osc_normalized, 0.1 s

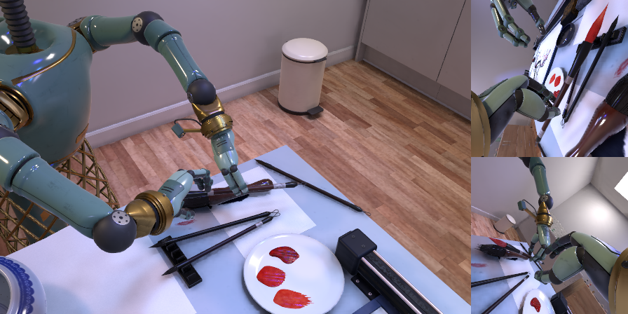R 479 -228 149, 27 47 -84, 22 82 53, 38, tips 13 14 104, 18 64 106, 3 64 105. L 531 -116 81, 37 -1 -93, -42 89 -18, 8, tips 12 -27 105, 18 -49 105, 3 -48 105. Camera 651 -715 693, -16 74 -66, 98 21 1

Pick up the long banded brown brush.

[0.000, 0.000, 0.000, 0.000, 0.000, 0.000, 0.05, 0.000, 0.000, 0.000, 0.000, 0.000, 0.000, 0.000, 0.000, 0.000, -0.045, -0.044, 0.027, -0.037, -0.022, -0.133, 1.00, 0.000, 0.000, 0.000, 0.000, 0.000, 0.000, 0.000, 0.000, 0.000]
